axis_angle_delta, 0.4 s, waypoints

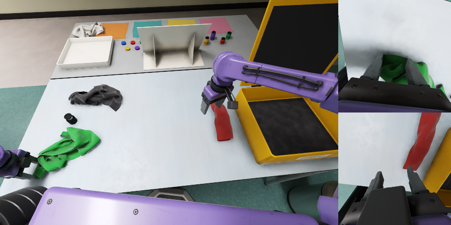R 484 -129 202, 0 0 -100, 53 -85 0, 60. L 204 606 23, -1 -1 -100, 98 22 -1, 56. Base. Head 6 57. Camera 120 7 705, 54 5 -84, 10 -100 0

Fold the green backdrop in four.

right position: 0.0 0.0 0.0
left position: 0.0 0.0 -0.4; rotation: 0.69 -0.66 0.29 0.2
base: 0.0 0.0 0.0
head: -0.1 -0.2
